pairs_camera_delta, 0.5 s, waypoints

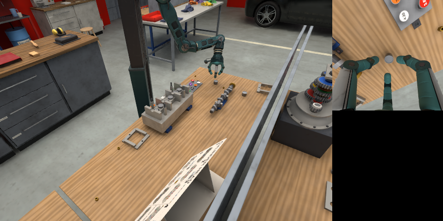R 377 -279 1383, 6 76 65, 21 -65 73, 48, tips 0 -32 152, 28 16 153, -28 16 152. Base. Camera 799, -6 -76 -65

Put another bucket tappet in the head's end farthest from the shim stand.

position x=+16 y=+31 z=+41 rotation rx=+0.3 ry=+6.7 rz=+6.0 thumb thumb_x=+0 thumb_y=+0 thumb_z=+0 index index_x=-1 index_y=+0 index_z=+0 middle middle_x=+0 middle_y=+0 middle_z=+0 | base forward=+0 left=+0 turn_left=+0.0
